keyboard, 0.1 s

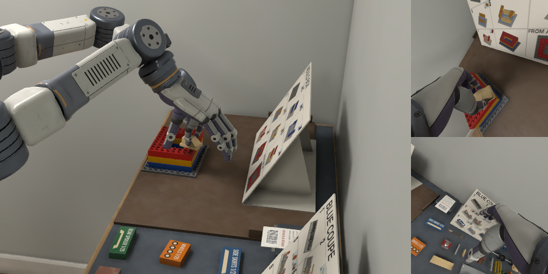R -1 519 978, 0 100 0, 99 0 -17, 96, tips 15 -12 123, 21 106 124, 4 106 125, -13 107 122, -28 104 102. L -17 758 1478, -14 99 8, -50 0 -87, 13, tips 15 -26 124, 15 -63 125, 7 -45 63, -10 -42 56, -22 -41 51. Base. Camera 1742, 1 45 89, 100 -2 0

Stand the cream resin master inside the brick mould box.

L> a9 f1 w16 q4 x13
